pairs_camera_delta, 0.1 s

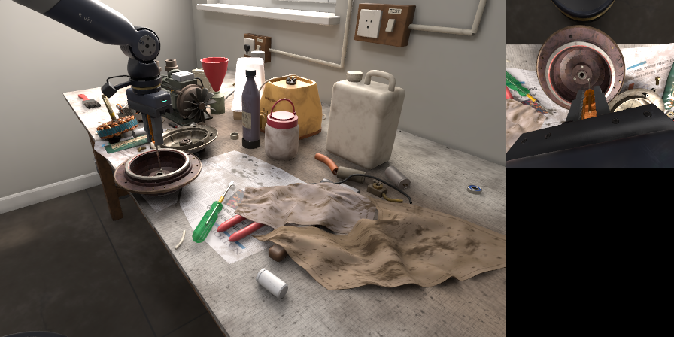R -244 -76 817, 0 87 49, -79 -30 54, 19. Base. Camera 461, 0 -87 -49

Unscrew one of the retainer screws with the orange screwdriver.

position x=+1 y=+0 z=+1 rotation rx=+0.0 ry=+26.0 rz=+14.7 grip=-19 | base forward=+0 left=+0 turn_left=+0.0
